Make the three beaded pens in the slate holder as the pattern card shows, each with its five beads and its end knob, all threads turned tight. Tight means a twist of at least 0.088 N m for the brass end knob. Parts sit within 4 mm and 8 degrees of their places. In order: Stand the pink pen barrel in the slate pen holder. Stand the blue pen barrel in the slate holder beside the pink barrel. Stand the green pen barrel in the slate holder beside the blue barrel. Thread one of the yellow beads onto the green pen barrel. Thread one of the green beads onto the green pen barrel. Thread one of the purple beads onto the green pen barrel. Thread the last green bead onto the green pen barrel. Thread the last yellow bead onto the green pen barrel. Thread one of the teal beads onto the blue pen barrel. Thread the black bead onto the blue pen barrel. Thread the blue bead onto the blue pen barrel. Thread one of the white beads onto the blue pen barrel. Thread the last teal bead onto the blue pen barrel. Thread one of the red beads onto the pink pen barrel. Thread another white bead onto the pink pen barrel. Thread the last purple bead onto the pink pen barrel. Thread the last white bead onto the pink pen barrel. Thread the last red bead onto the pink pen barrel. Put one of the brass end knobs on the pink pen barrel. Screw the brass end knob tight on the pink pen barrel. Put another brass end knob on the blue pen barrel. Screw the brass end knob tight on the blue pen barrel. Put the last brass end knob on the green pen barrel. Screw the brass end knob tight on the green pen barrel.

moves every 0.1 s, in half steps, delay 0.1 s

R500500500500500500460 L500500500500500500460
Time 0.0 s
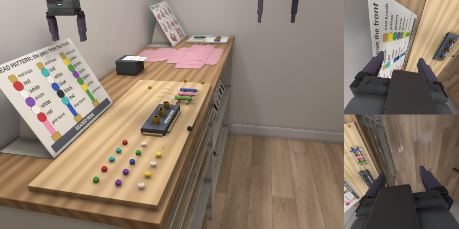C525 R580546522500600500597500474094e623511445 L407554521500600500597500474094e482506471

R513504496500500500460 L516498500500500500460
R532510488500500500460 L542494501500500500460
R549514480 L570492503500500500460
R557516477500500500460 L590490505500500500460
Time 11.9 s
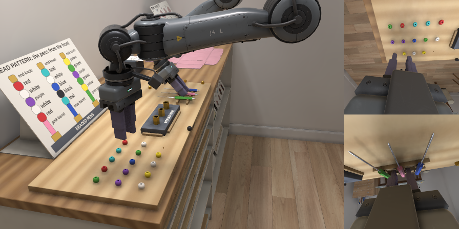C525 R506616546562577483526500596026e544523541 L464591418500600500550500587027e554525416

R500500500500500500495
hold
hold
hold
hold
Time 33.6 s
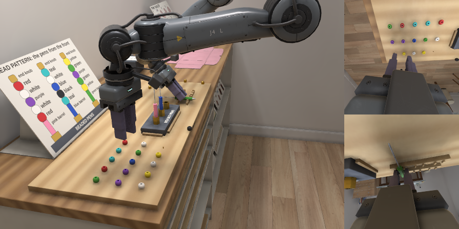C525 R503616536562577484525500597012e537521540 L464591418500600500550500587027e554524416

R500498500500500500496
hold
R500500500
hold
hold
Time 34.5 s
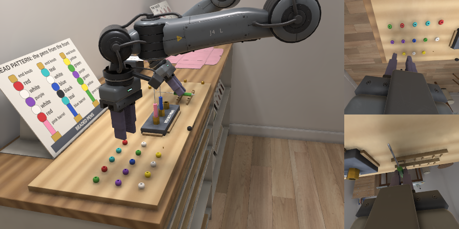C525 R502610534556581484524502597012e544523534 L464591418500600500550500587027e554524416

R492484485500490534500
R488484482500492534500
R486484482500492534500
R488484480499490536500
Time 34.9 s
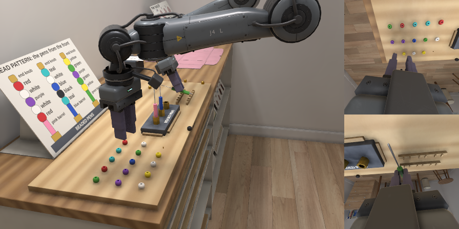C525 R499606531534593488516507598012e558525529 L464591418500600500550500587027e554524416

R488482482499490536500
R488482482497492536500
R486482482497492536500
R486480482500492534500
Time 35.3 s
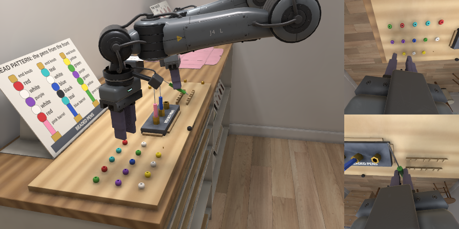C525 R496602527507599490506510599012e573525539 L464591418500600500550500587027e554524416

R486480480499490536500
R486480480497490536500
R488480480497490536500
R486482480499490536500
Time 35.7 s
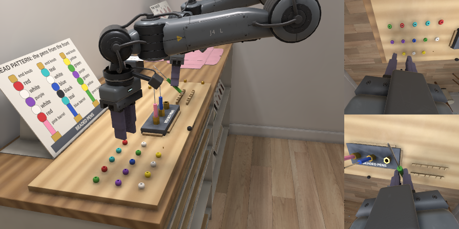C525 R494597522482598489496511599012e582521560 L464591418500600500550500587027e554524416

R486486482499492536500
R486488482499492538500
R486490482499492538500
R486492484499492538500
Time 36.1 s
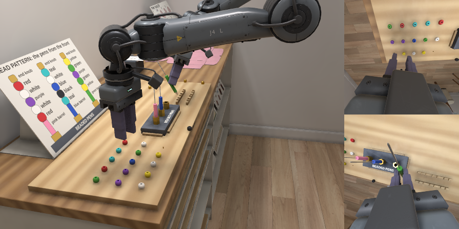C525 R491594517457589486486509599012e584515575 L464591418500600500550500587027e554524416

R486496484501492536500
R488502484501492536500
R486504482501492536500
R488506482502492534500
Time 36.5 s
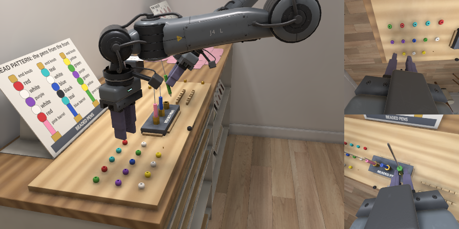C525 R488594513435574483478504597012e586514574 L464591418500600500550500587027e554524416

R492506487501494526500
R495504493500496516500
hold
R500500500500500502500
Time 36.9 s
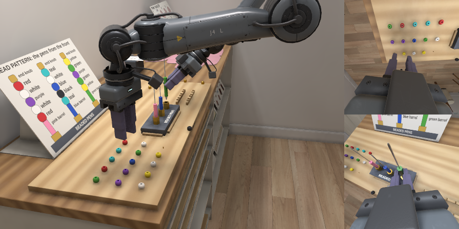C525 R487595511426564480474500597012e586515572 L464591418500600500550500587027e554524416

R500500500
hold
R500502500
R498512500
R498522500
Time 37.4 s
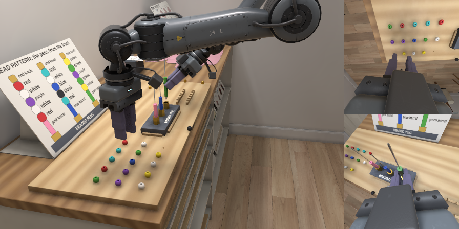C525 R487595510426564480475500597012e586515572 L464591418500600500550500587027e554524416

R498524500
R500526500
R500530500
R500532500
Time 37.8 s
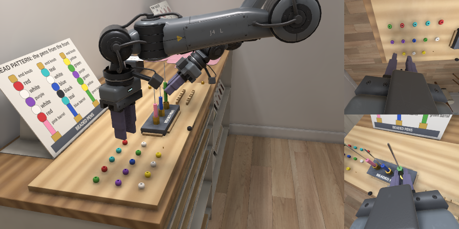C525 R487601510426564480475500597012e584517569 L464591418500600500550500587027e554524416

R500528500
R500520500
R500510500
hold
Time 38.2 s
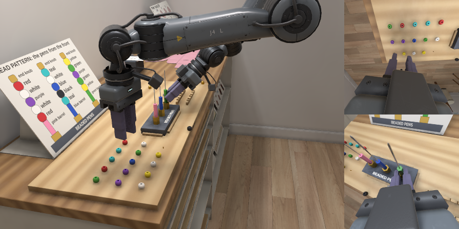C525 R487607510426564480475500597012e583518567 L464591418500600500550500587027e554524416

hold
R500500500500500500514
hold
hold
hold
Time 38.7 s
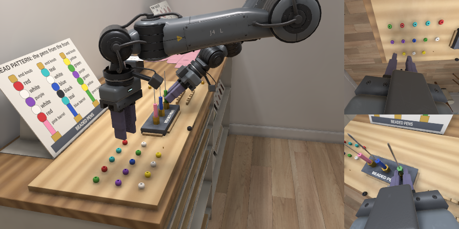C525 R487607510426564480475500597020e583518567 L464591418500600500550500587027e554524416

hold
hold
R504498501 L502502502
R518484504 L510510513500504500500
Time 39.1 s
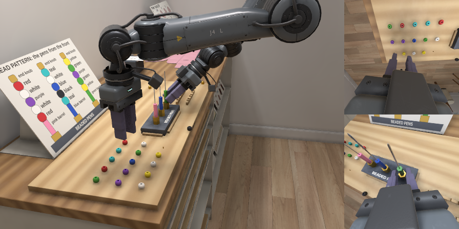C525 R487607510426564480475500597026e584518567 L464591418500600500550500587027e554524416

R535472513500500498500 L523522527500508500500
R540468531501502490500 L535534543500510500500
R534470551502504484500e519466555 L542542554502512500500
R524478566503508476500e507466559 L543546556502514500500
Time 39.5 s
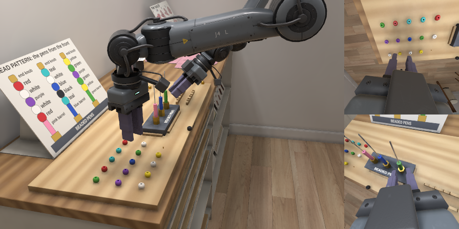C525 R494601515429568482476501597026e589512576 L470597425500600500555500583027e559523416

R517488575504508470500 L543544556500514500500
R512492578504508468500 L539536545500510500500
R510490580504510466500 L529528538500508500500
R512490580504510466500 L521520527500506500500
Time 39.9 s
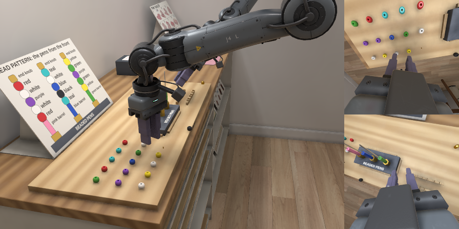C525 R498598532445583488483503598026e588505588 L479606436500600500563500578027e562522414

R512488578504508466500 L510512513500504500500
R512488578504508466500 L503504506
R512488580504510466500 L500502502
R514488580505510464500 L500500500
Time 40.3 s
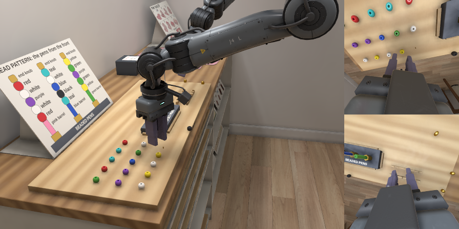C525 R501595550467594494490503599026e584499596 L481608439500600500565500576027e562522414

R516488579505508464500
R515488574504508466500
R514490566504508470500
R510492548503506478500
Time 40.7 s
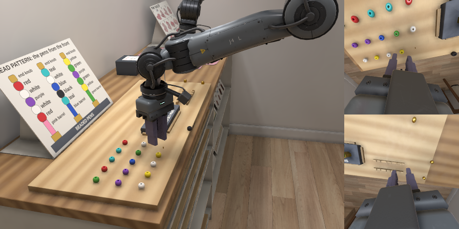C525 R504592567491600499497501600026e576500597 L481608439500600500565500576027e562522414

R506496529502504486500
R503500510501502492500
R500500502
hold
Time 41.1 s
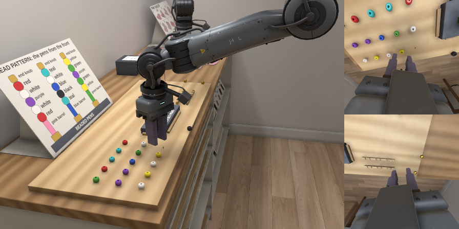C525 R506591572500600500500500600026e573500598 L481608439500600500565500576027e562522414

hold
L500518500
L500536500
L500544502
